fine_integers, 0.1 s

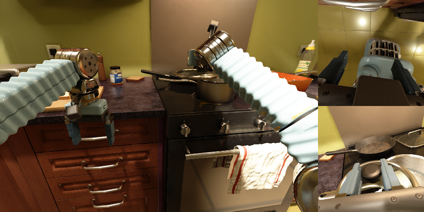R 661 -143 1083, 98 -6 -19, -6 -100 0, 40. L 424 203 878, 0 0 -100, 0 -100 0, 94. Camera 65 1 1141, 92 1 -39, 1 -100 0
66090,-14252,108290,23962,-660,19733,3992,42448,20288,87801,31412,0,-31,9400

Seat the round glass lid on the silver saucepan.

67548,-17608,108027,23933,-663,19758,3006,42446,20297,87801,31416,0,-15,9400
